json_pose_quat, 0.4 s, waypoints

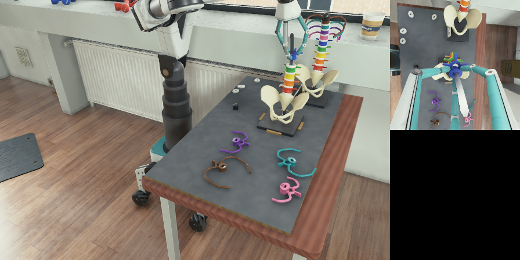R 563 -37 1038, 14 24 -96, 87 -49 1, 28, tips 0 -20 200, 18 11 200, -16 10 200. Base. Camera 817 -1170 1451, -43 71 -55, 87 50 -4
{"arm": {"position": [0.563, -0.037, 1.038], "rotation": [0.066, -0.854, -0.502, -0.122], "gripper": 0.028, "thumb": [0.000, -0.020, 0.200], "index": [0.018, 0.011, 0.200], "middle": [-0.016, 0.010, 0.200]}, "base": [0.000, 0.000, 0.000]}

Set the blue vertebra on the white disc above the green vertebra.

{"arm": {"position": [0.564, -0.031, 1.014], "rotation": [0.031, -0.857, -0.505, -0.100], "gripper": 0.013, "thumb": [0.000, -0.012, 0.197], "index": [0.006, 0.003, 0.196], "middle": [-0.006, 0.004, 0.196]}}
